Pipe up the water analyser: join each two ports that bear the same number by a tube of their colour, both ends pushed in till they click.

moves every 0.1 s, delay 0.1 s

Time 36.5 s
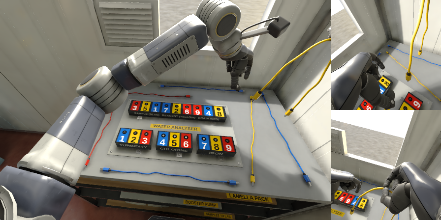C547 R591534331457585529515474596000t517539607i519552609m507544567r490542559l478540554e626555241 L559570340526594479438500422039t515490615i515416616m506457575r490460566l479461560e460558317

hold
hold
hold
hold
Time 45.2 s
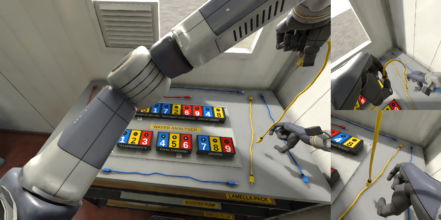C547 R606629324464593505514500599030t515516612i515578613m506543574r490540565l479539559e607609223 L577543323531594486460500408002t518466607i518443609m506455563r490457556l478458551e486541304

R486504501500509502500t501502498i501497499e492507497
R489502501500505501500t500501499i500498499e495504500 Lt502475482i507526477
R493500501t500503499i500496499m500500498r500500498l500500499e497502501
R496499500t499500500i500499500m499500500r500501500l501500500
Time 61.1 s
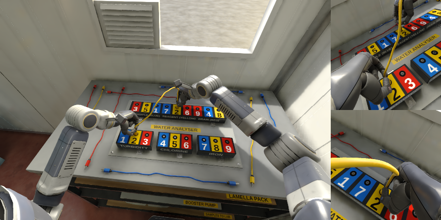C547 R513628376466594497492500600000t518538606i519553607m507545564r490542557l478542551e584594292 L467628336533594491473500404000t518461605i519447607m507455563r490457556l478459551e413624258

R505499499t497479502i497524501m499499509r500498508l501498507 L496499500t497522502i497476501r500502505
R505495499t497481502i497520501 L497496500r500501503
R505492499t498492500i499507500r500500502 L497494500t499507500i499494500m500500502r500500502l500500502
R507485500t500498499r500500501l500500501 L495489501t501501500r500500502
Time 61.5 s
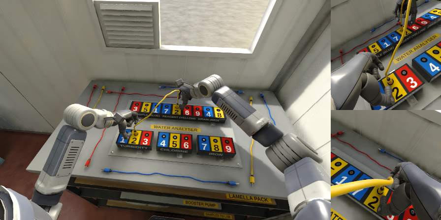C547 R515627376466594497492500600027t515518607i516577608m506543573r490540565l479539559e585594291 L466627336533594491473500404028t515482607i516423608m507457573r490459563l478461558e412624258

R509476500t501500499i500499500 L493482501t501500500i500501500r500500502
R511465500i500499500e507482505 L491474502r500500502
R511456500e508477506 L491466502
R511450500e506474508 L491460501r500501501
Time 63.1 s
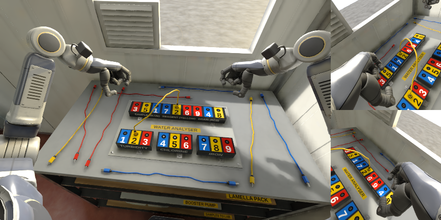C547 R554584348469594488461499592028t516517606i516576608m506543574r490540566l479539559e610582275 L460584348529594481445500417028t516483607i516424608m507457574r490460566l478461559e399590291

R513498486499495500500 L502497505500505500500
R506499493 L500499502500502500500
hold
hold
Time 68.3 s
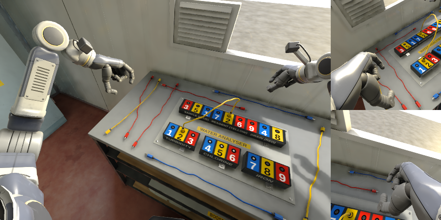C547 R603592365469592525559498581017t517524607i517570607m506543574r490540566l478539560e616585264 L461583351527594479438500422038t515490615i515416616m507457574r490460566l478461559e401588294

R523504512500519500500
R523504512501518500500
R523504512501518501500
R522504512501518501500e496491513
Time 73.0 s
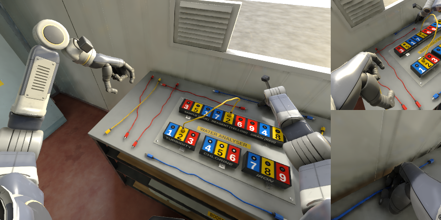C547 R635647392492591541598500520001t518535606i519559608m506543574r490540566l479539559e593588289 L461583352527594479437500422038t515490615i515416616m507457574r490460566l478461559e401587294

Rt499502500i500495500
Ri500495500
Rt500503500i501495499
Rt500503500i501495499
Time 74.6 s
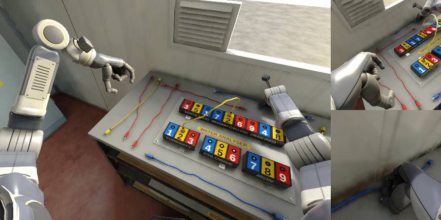C547 R635645391492591541598500520000t518537606i519551608m506544567r490540560l479540554e594588288 L461583352527594479437500422038t515490615i515416616m507457574r490460566l478461559e401587294

R498472496501496499500m500500497l500501498
R498466495501495500500t500506497m500501498r499501498
R498460495501494500500r499501498l500501499e515491490
R498456494501493499500m500501499l500501499e516488490
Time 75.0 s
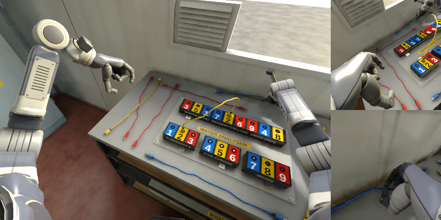C547 R634634390490590542597499525000t518537607i519552608m506544564r490541558l479540552e600588283 L461583352527594479437500422038t515490615i515416616m507457574r490460566l478461559e401587294

R498454493502492499500i501494496r500502499e515489490
R497452493502491499500e513489491
R497451493502490499500l500501500e512486494
R497451494502490499500e511483496
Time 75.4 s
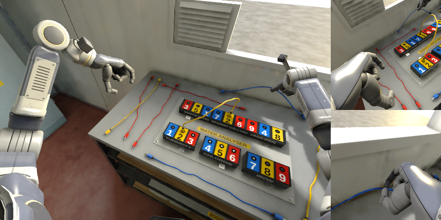C547 R633614388487589543593497536000t518537607i519552608m506545563r490542556l478541551e607584278 L461583352527594479437500422038t515490615i515416616m507457574r490460566l478461559e401587294

R496450494502490499500
R495448495502490499500
R495448496502489499500t500507497
R494447496502488499500i501493496
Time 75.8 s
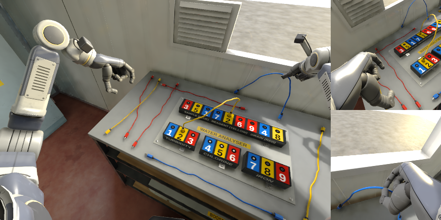C547 R632592386482588543587494549000t518537607i519551608m506545563r490543556l478542551e611576276 L461583352527594479437500422038t515490615i515416616m507457574r490460566l478461559e401587294

R494446496502488499500t500507496e502474503
R494446496503488498500e502470505
R493447495503488498500e500472503
R489452490503487499500
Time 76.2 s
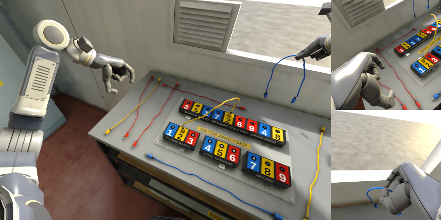C547 R629569385476587542576490564000t518537607i519552608m506545563r490543556l478542551e613565277 L461583352527594479437500422038t515490615i515416616m507457574r490460566l478461559e401587294

R486456485503487499500
R483462478503487498500
R479467473503487498500
R476474467502486499500
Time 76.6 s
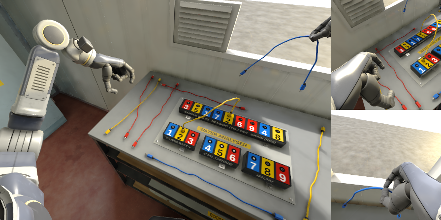C547 R623549379470586540561485577000t518537607i519552608m506545563r490543556l478542551e614558275 L461583352527594479437500422038t515490615i515416616m507457574r490460566l478461559e401587294

R473478462502486499500e510504483
R472483458503486498500e512506481
R471486456503486499500
R471489455502486499500
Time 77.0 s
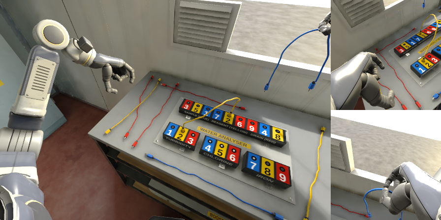C547 R612539363465586537544480588000t518537607i519551608m506545563r490543556l478542551e619559268 L461583352527594479437500422038t515490615i515416616m507457574r490460566l478461559e401587294

R471491455502487499500
R473495458502488499500e506511484
R477497462501490499500
R481498468500492500500
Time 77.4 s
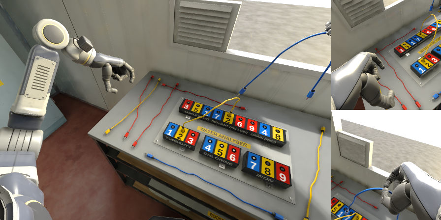C547 R599535344460585533526475593000t518537607i519551608m506545563r490543556l478542551e622564260 L461583352527594479437500422038t515490615i515416616m507457574r490460566l478461559e401587295

R485500474500493500500
R489500482500495500500
R493500488500497501500
R496499493
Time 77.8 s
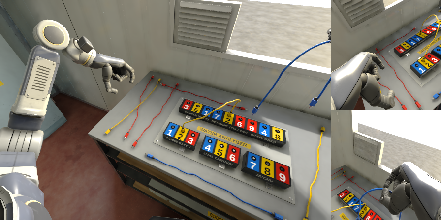C547 R593535332458585530516474595000t518537607i519551608m506545563r490543556l478542551e623567257 L461583352527594479437500422038t515490615i515416616m507457574r490460566l478461559e401587295

hold
hold
hold
hold
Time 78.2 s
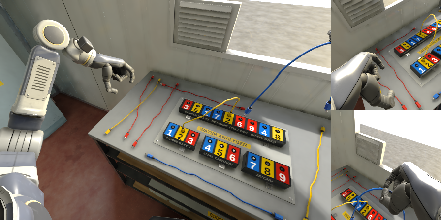C547 R592535331457585530515474596000t518537607i519551608m506545563r490543556l478542551e623568257 L461583352527594479437500422038t515490615i515416616m507457574r490460566l478461559e401587295

hold
B500500499
B501498490
B501495474
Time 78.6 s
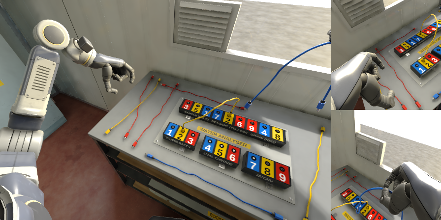C547 R592535331457585529515475596000t518537607i519551608m506545563r490543556l478542551e623568257 L461583352527594479437500422038t515490615i515416616m507457574r490460566l478461559e401587295

B502493457
B503491445
B503489437
B503488435
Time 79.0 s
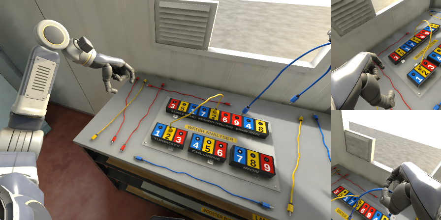C547 R592535331457585529515475596000t518537607i519552608m506545563r490543556l478542551e623568257 L461583352527594479437500422038t515490615i515417616m507457574r490460566l478461559e401587295

B503489438
B502491446
B502493457
R497499498500500499500 B501495473
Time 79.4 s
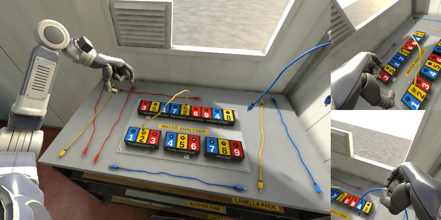C547 R592535331456585529515475596000t518537607i519551608m506545563r490543556l478542551e622568257 L461583352526594479437500422038t515490615i515416616m507457574r490460566l478461559e400587294

hold
hold
hold
hold
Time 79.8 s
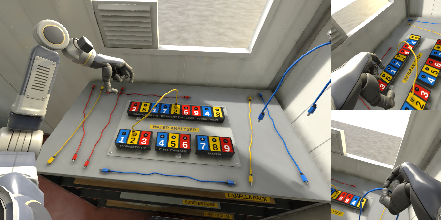C547 R592535331457585529515474596000t518537607i519551608m506545563r490543556l478542551e623568257 L461583352526594479437500422038t515490615i515416616m507457574r490460566l478461559e401587295

hold
hold
hold
hold
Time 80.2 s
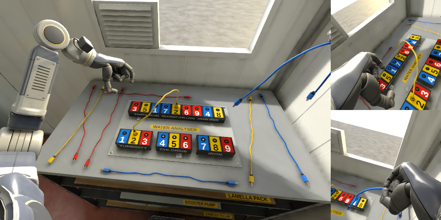C547 R592535331457585529515475596000t518537607i519551608m506545563r490543556l478542551e623568257 L461583352527594479437500422038t515490615i515416616m507457574r490460566l478461559e401587295

hold
hold
hold
hold
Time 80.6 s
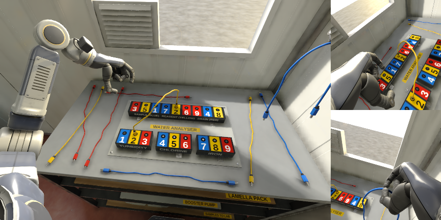C547 R592535331457585529515475596000t518537607i519551608m506545563r490543556l478542551e623568257 L461583352527594479437500422038t515490615i515416616m507457574r490460566l478461559e401587295

hold
hold
hold
hold
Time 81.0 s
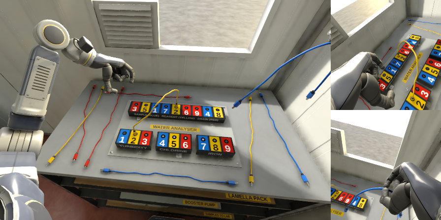C547 R592535331457585529515475596000t518537607i519551608m506545563r490543556l478542551e623568257 L461583352527594479437500422038t515490615i515416616m507457574r490460566l478461559e401587295

hold
hold
hold
hold
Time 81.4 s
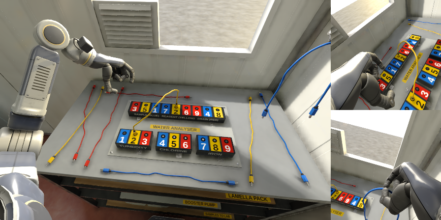C547 R592535331457585529515475596000t518537607i519551608m506545563r490543556l478542551e623568257 L461583352527594479437500422038t515490615i515416616m507457574r490460566l478461559e401587295

hold
hold
hold
hold
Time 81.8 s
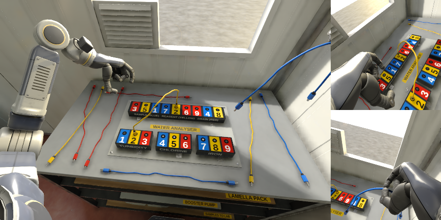C547 R592535331457585529515475596000t518537607i519551608m506545563r490543556l478542551e623568257 L461583352527594479437500422038t515490615i515416616m507457574r490460566l478461559e401587295

hold
hold
hold
hold
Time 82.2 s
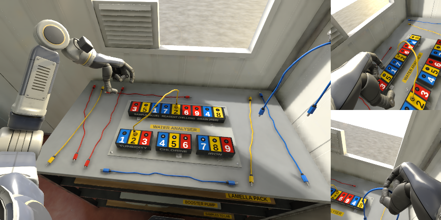C547 R592535331457585529515475596000t518537607i519551608m506545563r490543556l478542551e623568257 L461583352527594479437500422038t515490615i515416616m507457574r490460566l478461559e401587295

hold
hold
hold
hold
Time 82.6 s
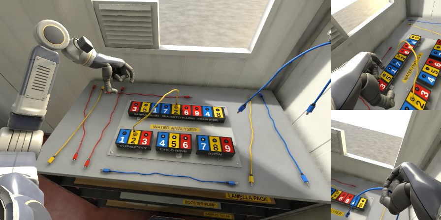C547 R592535331457585529515475596000t518537607i519551608m506545563r490543556l478542551e623568257 L461583352527594479437500422038t515490615i515416616m507457574r490460566l478461559e401587295

hold
hold
hold
hold
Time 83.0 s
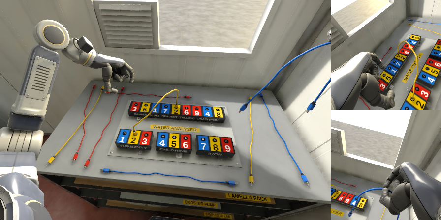C547 R592535331457585529515475596000t518537607i519551608m506545563r490543556l478542551e623568257 L461583352527594479437500422038t515490615i515416616m507457574r490460566l478461559e401587295

hold
hold
hold
R498499499 L505499498
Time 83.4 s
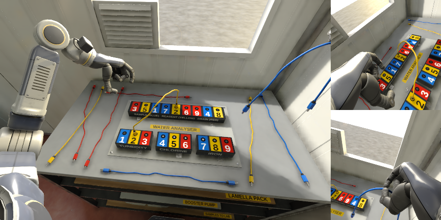C547 R592535331457585529515475596000t518537607i519551608m506545563r490543556l478542551e623568257 L461583352527594479437500422038t515490615i515416616m507457574r490460566l478461559e401587295

L513499497
R498499500 L523500496
R498500500 L533500495
R498500499 L542500494
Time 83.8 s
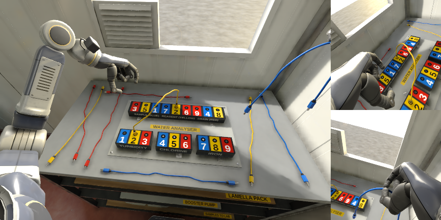C547 R591535331457585529515475596000t518537607i519551608m506545563r490543556l478542551e623568257 L467583351527594479437500422038t515490615i515416616m507457574r490460566l478461559e403587296

R498499499501499500500 L547500493e518496515
L549500492e520493516
R499499499500500500500 L549500492
L549500492
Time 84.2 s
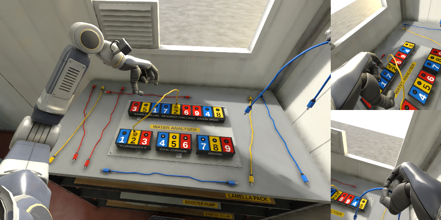C547 R591535331457585530514474596000t518537607i519551608m506545563r490543556l478542551e623568257 L487583349526594478437500422038t515490615i515416616m507457574r490460566l478461559e411586303

L549500493
L549500493
L549500493e529490514
L549500492
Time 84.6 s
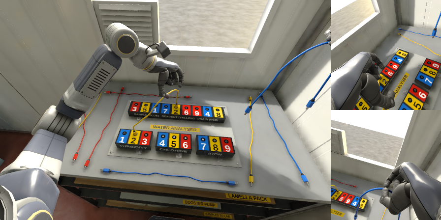C547 R591535331457585529514474596000t518537607i519551608m506545563r490543556l478542551e623568257 L509583346526594478437500422038t515490615i515416616m507457574r490460566l478461559e423584310

L548500492
L548500492
L548500493
L548500493e535488505
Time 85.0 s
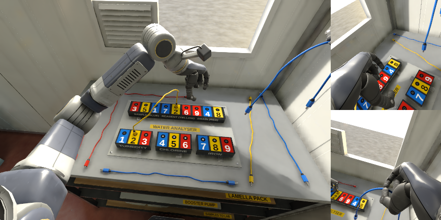C547 R591535331457585529514474596000t518537607i519551608m506545563r490543556l478542551e622568257 L531584343526594478437499422038t515490615i515416616m507457574r490460566l478461559e438579315

L546501493
L539503494
L530505494
L519505496
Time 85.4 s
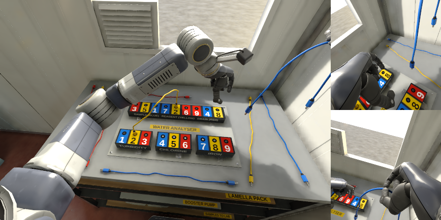C547 R591535331457585529514474596000t518537607i519551608m506545563r490543556l478542551e622568257 L550584341526594478437499422038t515490615i515416616m507457574r490460566l478461559e454575316

L510504498
L503503499500499500500
hold
hold
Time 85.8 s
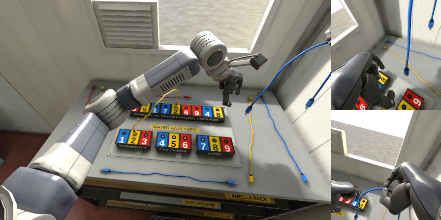C547 R590535331457585529514474596000t518537607i519551608m506545563r490543556l478542551e622568257 L558587340526594478437500422038t515490615i515417616m507457574r490460566l478461559e459575315

hold
hold
L498499499
L497498499
hold
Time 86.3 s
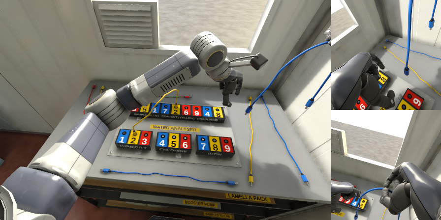C547 R591535331457585529514474596000t518537607i519551608m506545563r490543556l478542551e622568257 L558587340526594478438499422038t515490615i515416616m507457574r490460566l478461559e459575315

hold
hold
L502501498500503500500t501492492i501508492
L507503497499506501500t500495498i500502500
L513507495499509502500i500503500m500500499r500499499l501500499
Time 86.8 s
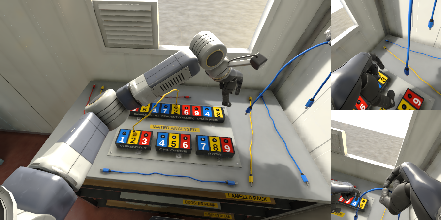C547 R591535331457585529514474596000t518537607i519551608m506545563r490543556l478542551e622568257 L558587339526594478437499423035t515488614i515419614m507457574r490460566l478461559e459575315

L517509493498512503500t501498496i501502496m500499500r500499500l501500500
L518509492498512503500t501498495i502508494
L517508492499510503500i501501495m500500501r500500501
L511505492500506502500t500498498i500502499
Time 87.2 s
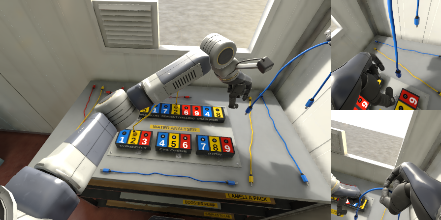C547 R591535331457585529514474596000t518537607i519551608m506545563r490543556l478542551e622568257 L565591337518594471425494434027t516483608i516425609m507456574r490459566l479461559e467573314

L505502494500503500500t500499499i500502499
L501500496t500497499i500506499m500500498r500500499l500500499
L499499498500500500500t500499500i500501500m499500500r499500500l500501500e501495501
L499499499t500497500i500502500m500500499r500500499l500500499
